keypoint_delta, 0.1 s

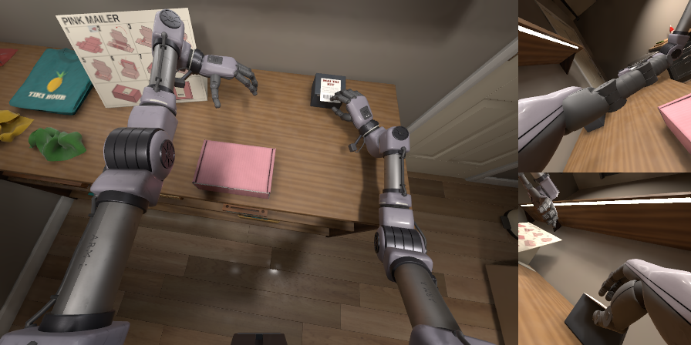R 281 586 502, -44 53 73, -27 -85 45, 25, tips 15 27 125, 22 67 125, 5 68 125, -12 66 122, -32 67 109. L -62 491 456, 41 91 -10, -91 41 -7, 56, tips 122 -26 45, 25 -97 126, 5 -98 125, -15 -97 122, -38 -96 106. Base. Head 0 69. Camera 1526, 0 93 36, 100 0 0

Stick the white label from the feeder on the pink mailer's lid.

R496500514500498502502506498t500502499i500498500m500499500r500500500l500501500 L500500500500500500500500500t500500500i500499500m500500500r500500500l500500500 B500500500
